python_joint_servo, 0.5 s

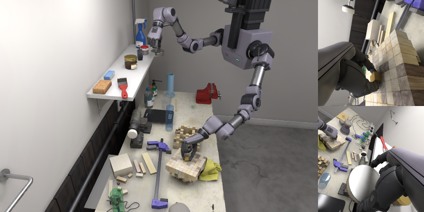R joints 83 -18 60 18 -110 -21, 659 -25 520, 0 0 -100, 65 76 0, 54, tips 14 1 124, 25 94 126, 5 45 63, -12 43 55, -28 41 50. L joints 38 32 43 -131 35 103, 705 511 119, 38 48 -79, -86 50 -11, 7, tips 14 -31 125, 22 -60 126, 5 -45 65, -12 -42 58, -28 -39 52. Torso joints 702. Base. Camera 1158 1226 941, -33 -79 -52, -93 38 1
right.servo_j([1.454, -0.311, 1.050, 0.309, -1.926, -0.368])
right.gripper.move(0.054)
right.move_thumb(0.014, 0.001, 0.124)
right.move_index(0.025, 0.094, 0.126)
right.move_middle(0.005, 0.045, 0.063)
right.move_ring(-0.012, 0.043, 0.055)
right.move_little(-0.028, 0.041, 0.050)
left.servo_j([0.666, 0.552, 0.755, -2.289, 0.605, 1.799])
left.gripper.move(0.007)
left.move_thumb(0.014, -0.031, 0.125)
left.move_index(0.022, -0.060, 0.126)
left.move_middle(0.005, -0.045, 0.065)
left.move_ring(-0.012, -0.042, 0.058)
left.move_little(-0.028, -0.039, 0.052)
torso.move(0.702)
base.move(0.000, 0.000, 0.000)

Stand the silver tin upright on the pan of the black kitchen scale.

right.servo_j([1.196, -0.283, 1.329, 0.406, -1.938, -0.474])
right.gripper.move(0.039)
right.move_thumb(0.020, 0.042, 0.120)
right.move_index(0.021, 0.052, 0.120)
right.move_middle(0.005, 0.044, 0.063)
left.servo_j([0.669, 0.552, 0.754, -2.294, 0.607, 1.801])
left.gripper.move(0.009)
left.move_thumb(0.014, -0.029, 0.125)
left.move_index(0.022, -0.062, 0.126)
left.move_middle(0.005, -0.045, 0.066)
left.move_little(-0.028, -0.039, 0.053)
